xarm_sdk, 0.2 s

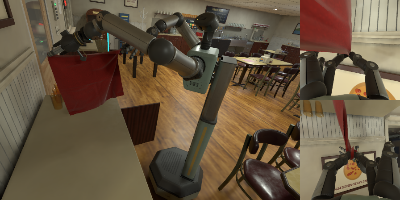R 483 335 1354, 43 80 -42, -88 47 1, 0, tips 0 -5 145, 23 89 140, 0 9 147, -23 78 145. L 677 632 1346, 77 38 -51, -46 89 -4, 0, tips 0 5 144, 23 -78 145, 0 -8 149, -23 -77 145. Camera -28 1111 1562, 31 -81 -49, -90 -41 11
right.set_servo_cartesian([483.0, 334.7, 1353.7, 178.3, 65.4, -119.8])
right.set_gripper_position(0)
right.move_thumb(0.0, -4.5, 145.2)
right.move_index(23.0, 88.7, 140.2)
right.move_middle(0.0, 9.0, 147.4)
right.move_ring(-23.0, 77.8, 145.0)
left.set_servo_cartesian([677.3, 632.3, 1346.4, -176.0, 59.0, -148.9])
left.set_gripper_position(0)
left.move_thumb(0.0, 5.4, 143.9)
left.move_index(23.0, -77.6, 144.9)
left.move_middle(0.0, -7.6, 148.8)
left.move_ring(-23.0, -77.4, 145.1)

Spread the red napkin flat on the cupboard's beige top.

right.set_servo_cartesian([468.2, 347.8, 1351.5, 176.9, 67.4, -115.6])
right.set_gripper_position(3)
right.move_thumb(0.0, 24.2, 126.3)
right.move_index(23.0, 89.1, 140.2)
right.move_middle(0.0, -33.5, 115.9)
right.move_ring(-23.0, 78.4, 145.2)
left.set_servo_cartesian([664.2, 645.1, 1345.0, -176.3, 59.5, -148.8])
left.move_thumb(0.0, -21.3, 126.4)
left.move_index(23.0, -77.7, 144.9)
left.move_middle(0.0, 38.0, 113.5)
left.move_ring(-23.0, -78.1, 145.3)
